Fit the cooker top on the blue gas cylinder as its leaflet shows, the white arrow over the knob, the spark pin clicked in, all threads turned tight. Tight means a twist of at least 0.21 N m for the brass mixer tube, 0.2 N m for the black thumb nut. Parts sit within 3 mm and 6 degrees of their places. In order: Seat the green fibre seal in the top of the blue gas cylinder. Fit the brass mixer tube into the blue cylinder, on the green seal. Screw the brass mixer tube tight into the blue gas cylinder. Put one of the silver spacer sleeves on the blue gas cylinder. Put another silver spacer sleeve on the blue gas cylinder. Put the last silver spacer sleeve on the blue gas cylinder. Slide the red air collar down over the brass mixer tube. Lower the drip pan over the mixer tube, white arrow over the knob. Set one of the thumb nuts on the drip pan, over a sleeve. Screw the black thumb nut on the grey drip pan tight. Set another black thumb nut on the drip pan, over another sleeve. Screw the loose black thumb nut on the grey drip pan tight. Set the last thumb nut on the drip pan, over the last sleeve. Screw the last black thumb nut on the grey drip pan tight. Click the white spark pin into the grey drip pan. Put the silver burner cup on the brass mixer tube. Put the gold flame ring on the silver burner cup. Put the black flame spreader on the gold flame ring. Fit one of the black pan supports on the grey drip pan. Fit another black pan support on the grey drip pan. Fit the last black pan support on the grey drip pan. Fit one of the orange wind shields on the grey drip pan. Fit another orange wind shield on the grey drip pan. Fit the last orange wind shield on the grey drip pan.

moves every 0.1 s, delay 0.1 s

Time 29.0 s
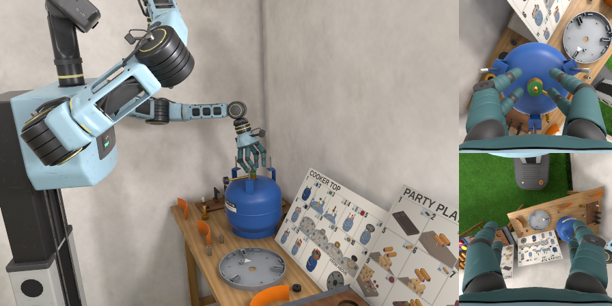C518 R455529511499600500491500600112t519434631i519566631m481566631r481434631e468509444 L517622592526594479436500423041t519528631i519471631m481472631r481529631e426570610

L490469498503492503500
L473472497505484507500
L455481497507476511500
L437499499508467516500
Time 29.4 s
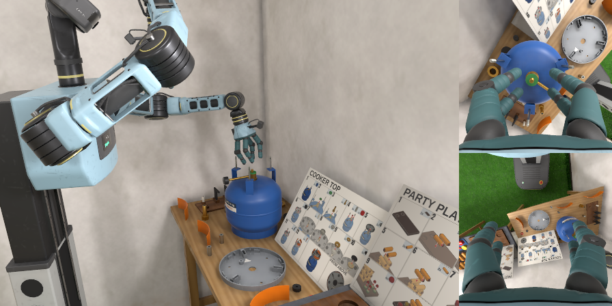C518 R455529511499600500491500600112t519434631i519566631m481566631r481434631e467509444 L512613592524596485445500416041t519529631i519471631m481471631r481529631e424566612

L428514504508462519500
L425525513506462519500
L428531525504468517500
L434533538502478512500
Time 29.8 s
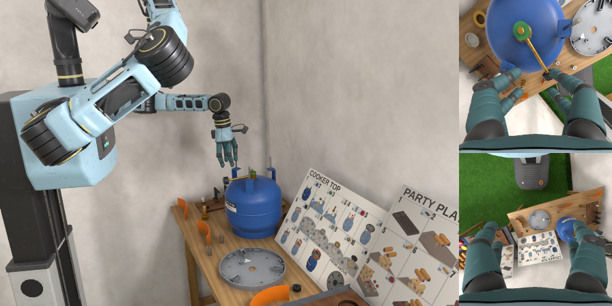C518 R455529510499600500491500600112t519434631i519566631m481566631r481434631e467509444 L486619595506600500487500401041t519529631i519471631m481471631r481529631e410559618

L441535547
L450543549
L460554545
L471564535
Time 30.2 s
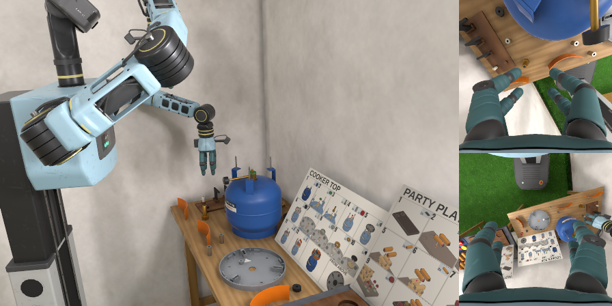C518 R455529511499600500491500600112t519434631i519566631m481566631r481434631e468509444 L470630608500600500497500400041t519529631i519471631m481471631r481529631e400550621

L481569524
L488564514
L493556507
L495543502
